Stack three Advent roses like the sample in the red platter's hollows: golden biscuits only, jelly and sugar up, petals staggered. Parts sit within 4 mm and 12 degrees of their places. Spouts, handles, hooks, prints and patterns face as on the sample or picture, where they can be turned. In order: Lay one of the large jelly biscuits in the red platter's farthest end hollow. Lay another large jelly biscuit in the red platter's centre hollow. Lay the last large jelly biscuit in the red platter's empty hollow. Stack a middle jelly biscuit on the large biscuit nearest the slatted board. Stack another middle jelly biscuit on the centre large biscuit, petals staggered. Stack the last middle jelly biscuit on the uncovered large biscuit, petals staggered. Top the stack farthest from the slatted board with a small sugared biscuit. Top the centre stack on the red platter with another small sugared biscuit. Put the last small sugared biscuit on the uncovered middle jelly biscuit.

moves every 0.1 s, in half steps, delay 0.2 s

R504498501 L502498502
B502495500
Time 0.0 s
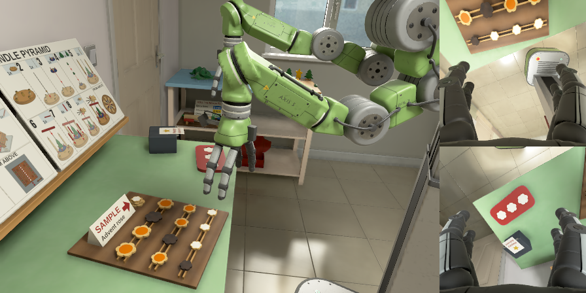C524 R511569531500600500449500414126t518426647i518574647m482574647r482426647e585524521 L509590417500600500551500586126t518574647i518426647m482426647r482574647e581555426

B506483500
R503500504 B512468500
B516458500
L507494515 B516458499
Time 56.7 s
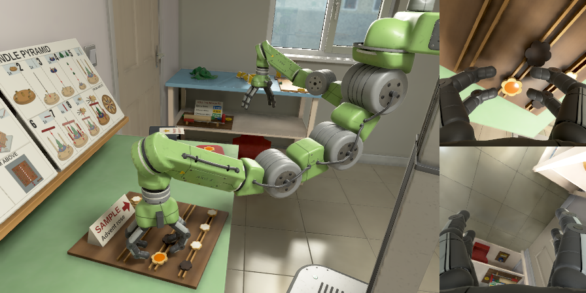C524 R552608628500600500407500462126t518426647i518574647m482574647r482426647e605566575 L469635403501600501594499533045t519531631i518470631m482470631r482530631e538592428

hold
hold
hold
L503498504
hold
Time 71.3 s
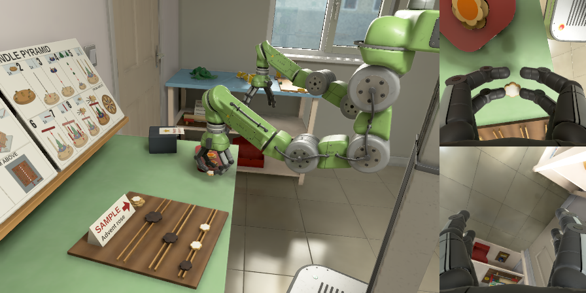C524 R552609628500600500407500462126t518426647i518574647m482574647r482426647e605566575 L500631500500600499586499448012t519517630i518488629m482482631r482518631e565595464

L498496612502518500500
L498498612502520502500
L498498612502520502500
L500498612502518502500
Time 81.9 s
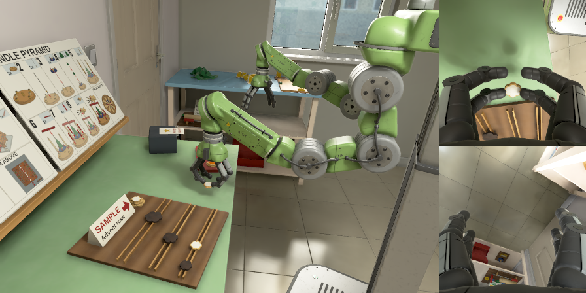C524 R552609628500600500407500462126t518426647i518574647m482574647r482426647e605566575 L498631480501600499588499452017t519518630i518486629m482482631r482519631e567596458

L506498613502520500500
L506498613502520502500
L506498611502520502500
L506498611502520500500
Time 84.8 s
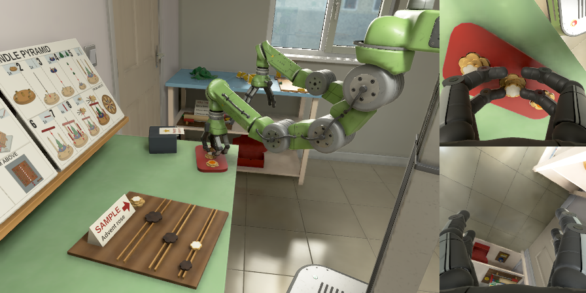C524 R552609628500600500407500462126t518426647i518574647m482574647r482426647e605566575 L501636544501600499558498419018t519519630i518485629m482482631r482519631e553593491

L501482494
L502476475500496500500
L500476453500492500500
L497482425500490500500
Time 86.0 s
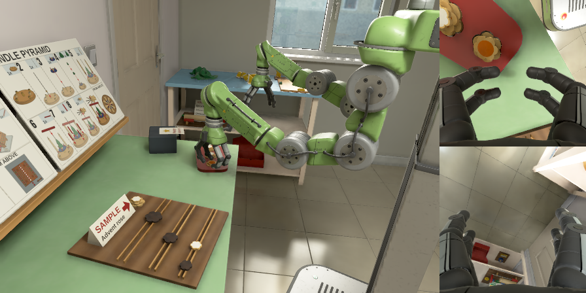C524 R552609628500600500407500462126t518426647i518574647m482574647r482426647e605566575 L499631506501600500569500427035t519526631i518475630m482474631r482526631e560596469

L493500379498490498500
L492500377498490500500
L492500377498490500500
L495500379498490500500
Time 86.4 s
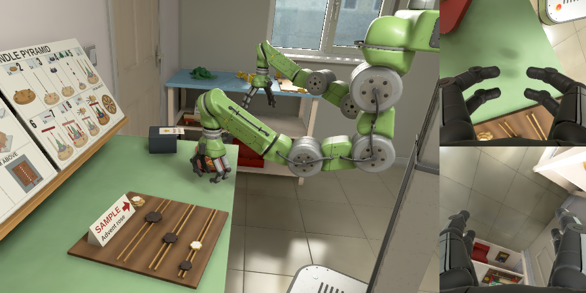C524 R553609628500600500407500462126t518426647i518574647m482574647r482426647e605566575 L497630481501600500574500432035t519526631i518475630m482474631r482526631e565595459

L495500379498490500500
L495500379500490500500
L493500379500490500500
L493498381498490500500
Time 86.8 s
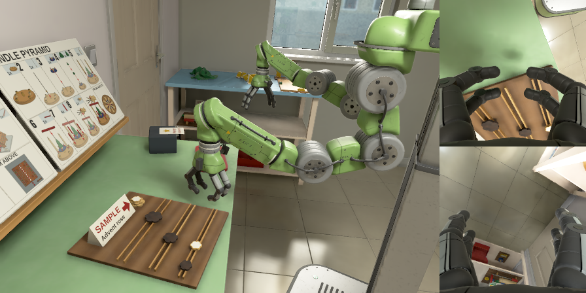C524 R552609628500600500407500462126t518426647i518574647m482574647r482426647e605566575 L496631456500600500578500438035t519526631i518475630m482474631r482526631e567595451

L493500381498490500500
L494504387498490500500
L496508397498490500500
L496516423498490500500
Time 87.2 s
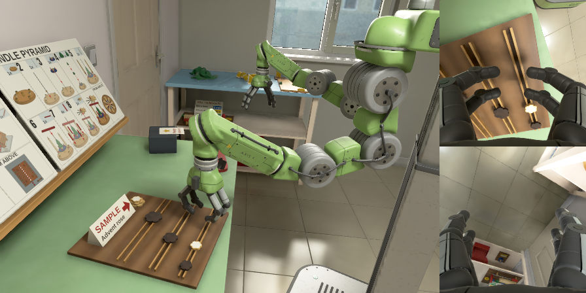C524 R552609628500600500407500462126t518426647i518574647m482574647r482426647e605566575 L494631432500600501583500444035t519526631i518475630m482474631r482526631e565595443

L499522449498490500500
L500516476
hold
Le516454507
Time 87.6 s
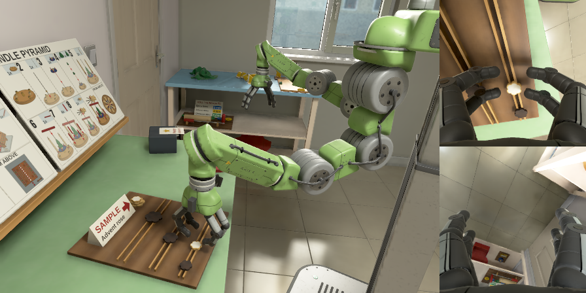C524 R552608628500600500407500462126t518426647i518574647m482574647r482426647e605566575 L493634415501600501586500450035t519526631i518475630m482474631r482526631e562596437

hold
hold
hold
Le515454505
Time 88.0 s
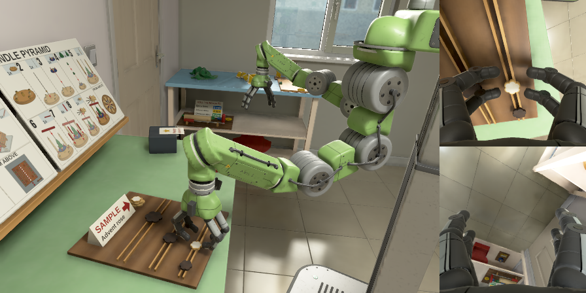C524 R552609628500600500407500462126t518426647i518574647m482574647r482426647e605566575 L493635414500600500587500450035t519526631i518475630m482474631r482526631e562597437

L502500502
hold
L502498502
hold
hold
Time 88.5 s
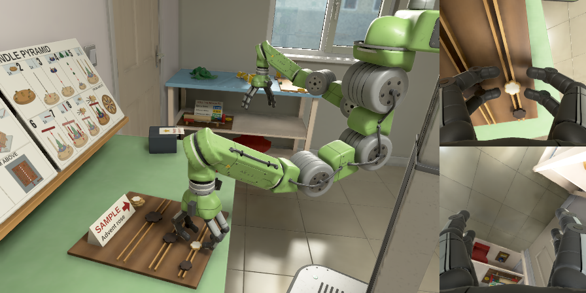C524 R552609628500600500407500462126t518426647i518574647m482574647r482426647e605566575 L493635414500600500587500450035t519526631i518475630m482474631r482526631e562597437

L502506500t500493500i500505500m500505500r500495500
L502514500500498502500
Lt500494500m500505500r500495500
Li500505500m500505500r500495500
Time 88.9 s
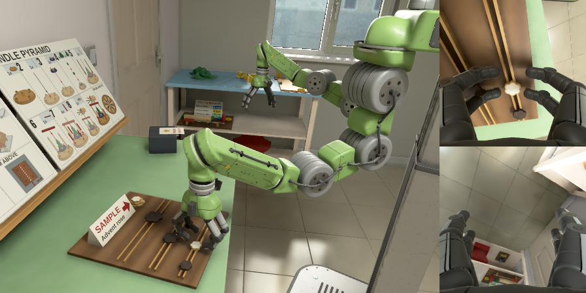C524 R552609628500600500407500462126t518426647i518574647m482574647r482426647e605566575 L493636414500600500587500450030t519523631i518477630m482476631r482524631e562597437

Li500505500m500505500r500495500
Lt500499500m500505500r500495500
Lt500498500m500501500r500499500
Lt500501499i500501499m500503498r500497498
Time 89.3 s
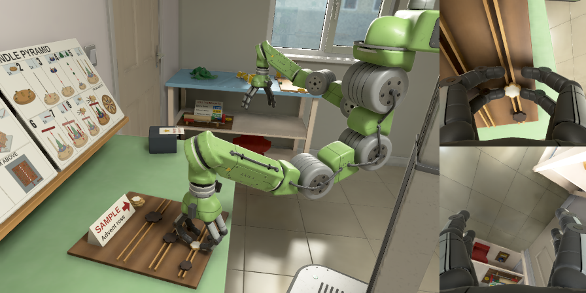C524 R552609628500600500407500462126t518426647i518574647m482574647r482426647e605566575 L493637414499600500587501451020t519518631i518482630m482481631r482519631e562599437

Lt500500499i500502499m500504498r500496498
Lm500504498
L502494500r500496498
L502486500
L502478500
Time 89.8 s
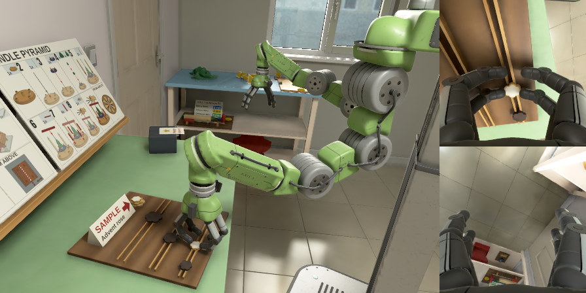C524 R552609628500600500407500462126t518426647i518574647m482574647r482426647e605566575 L493637414500600500587500451017t519518630i518485629m482482631r482518631e562599437

L502474500
L502482500
hold
hold
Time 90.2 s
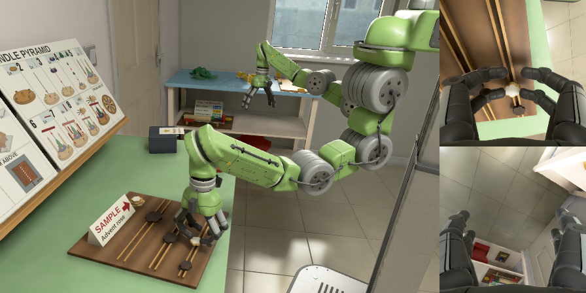C524 R552609628500600500407500462126t518426647i518574647m482574647r482426647e605566575 L493632414499600500587501451017t519518630i518485629m482482631r482518631e562596437

L504494522500494500500
L504492544500488500500
L504490570500486500500
L506492590500486500500
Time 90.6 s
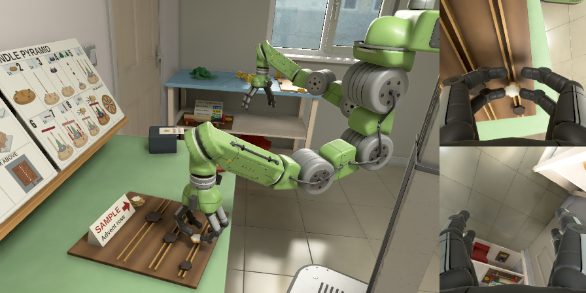C524 R552608628500600500407500462126t518426647i518574647m482574647r482426647e605566575 L493632417500600500589500453017t519518630i518485629m482482631r482518631e562596438

L509496606500484500500
L508498612500484500500
L509498616502484500500
L507498617502486500500
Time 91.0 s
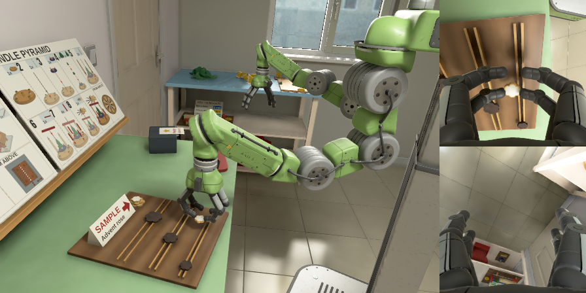C524 R552609628500600500407500462126t518426647i518574647m482574647r482426647e605566575 L494631436500600499593500464017t519518630i518485629m482482631r482518631e565596444

L507500617502486500500
L507498617502486500500
L509498616502484500500
L509498616502484500500
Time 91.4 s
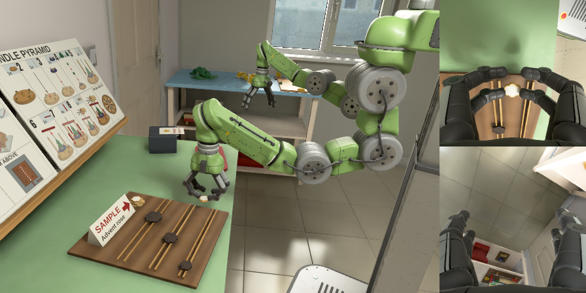C524 R552609628500600500407500462126t518426647i518574647m482574647r482426647e605566575 L495631461500600499596500474017t519518630i518485629m482482631r482518631e567596451

L509500616502484500500
L506498615502486502500
L506498615502486502500
L506498615502486502500
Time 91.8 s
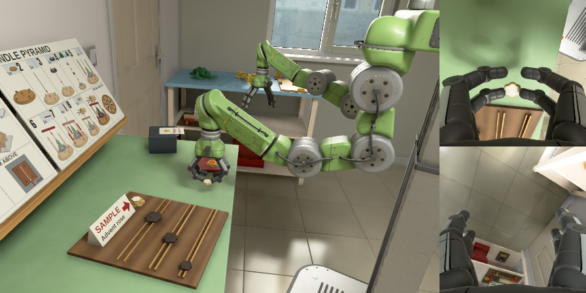C524 R552609628500600500407500462126t518426647i518574647m482574647r482426647e605566575 L496631485500600499599500485017t519518630i518485629m482482631r482518631e564596459

L509498616502484500500
L508498614502484500500
L507500606500484500500
L504504593502486502500
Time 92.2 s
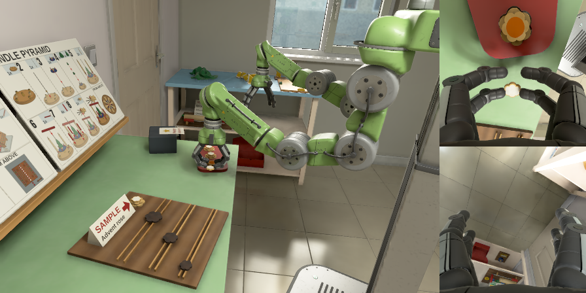C524 R552609628500600500407500462126t518426647i518574647m482574647r482426647e605566575 L498631510500600499600500496017t519518630i518485629m482482631r482518631e560596470

L504508568502486502500
L504512544502486502500
L501514518
L501514504
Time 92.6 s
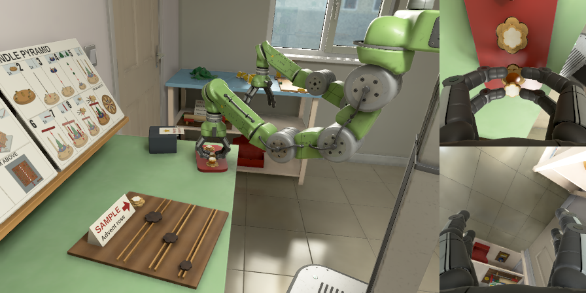C524 R552609628500600500407500462126t518426647i518574647m482574647r482426647e605566575 L499633527500600499600500507017t519518630i518485629m482482631r482518631e555596481

L499510496
L499508496
hold
L502500498500498500500
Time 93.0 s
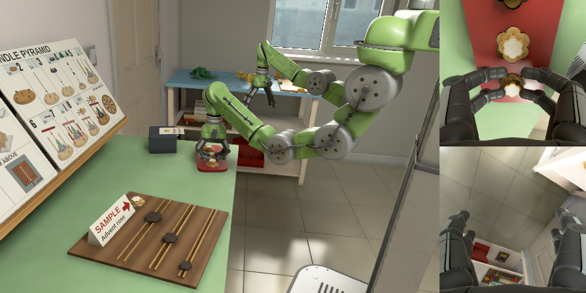C524 R553609628500600500407500462126t518426647i518574647m482574647r482426647e605566575 L499635529500600499600500509017t519518630i518485629m482482631r482518631e555599483

hold
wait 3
L501498496
hold
L501498496
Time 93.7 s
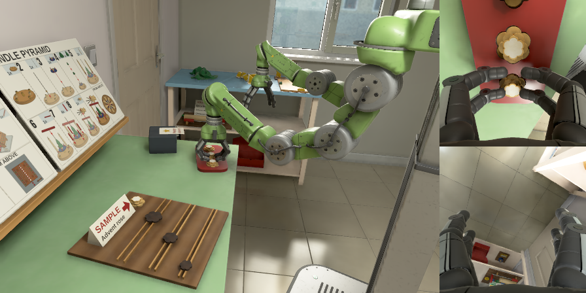C524 R552609628500600500407500462126t518426647i518574647m482574647r482426647e605566575 L499636529500600499600500510017t519518630i518485629m482482631r482518631e555599483

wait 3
Lr500497499
L502500498t500503500i500496500m500500499r500500499
Lt500505501i500492501m500496500r500504500
L502498498t500505501i500491501m500495500r500505500
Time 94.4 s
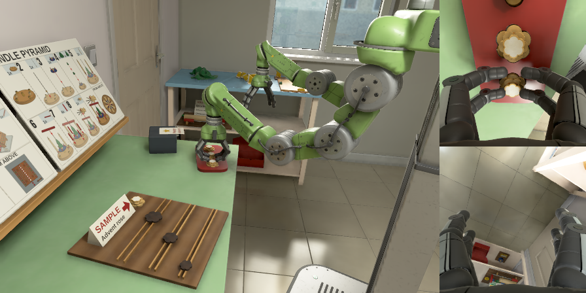C524 R552609628500600500407500462126t518426647i518574647m482574647r482426647e605566575 L499636529500600499600500510017t519518630i518485629m482482631r482518631e555599482

L502490498i500494501m500495500
L502480498m500497500r500503500
L502464498
L502452498
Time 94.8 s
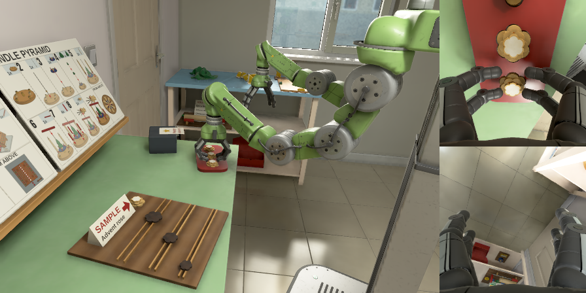C524 R552609628500600500407500462126t518426647i518574647m482574647r482426647e605566575 L499635529500600499600500510030t519523631i518477630m482477630r482523631e555599482

L502444498
L502448498
L502466498
hold
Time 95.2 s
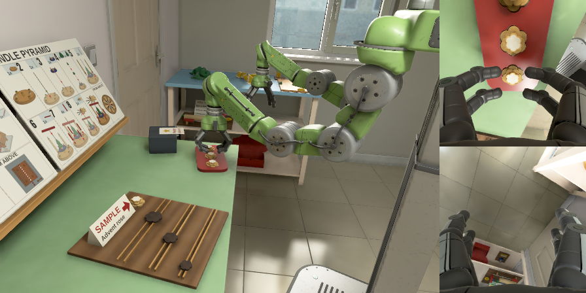C524 R552609628500600500407500462126t518426647i518574647m482574647r482426647e605566575 L499625529500600499600500510031t519523631i518477630m482476630r482524630e554592483

hold
hold
hold
L505478495t500502500i500498500m500498500r500502500
